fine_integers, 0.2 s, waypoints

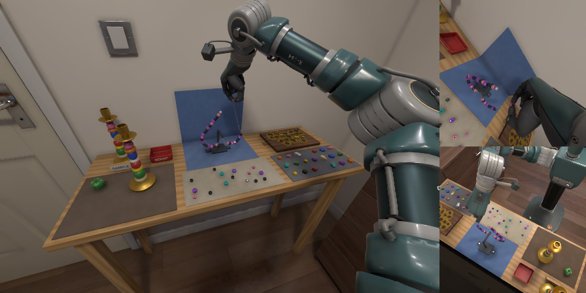R 618 -237 233, -4 -26 -97, 98 17 -8, 1, tips 17 35 106, 19 56 108, 6 45 64, -10 43 57, -22 41 52. Base. Head -18 33. Camera 138 -30 402, 79 -25 -55, -30 -95 0
61793,-23688,23293,19100,22937,-3341,89,1747,3463,10621,1891,5649,10807,623,4456,6435,-966,4259,5701,-2151,4097,5195,0,0,0,-3082,5826

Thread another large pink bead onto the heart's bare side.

63797,-24078,22463,18206,23392,-3542,6,1782,3841,10468,1955,5252,10595,622,4457,6427,-980,4189,5720,-2121,4097,5190,-59,-36,3,-3089,5826
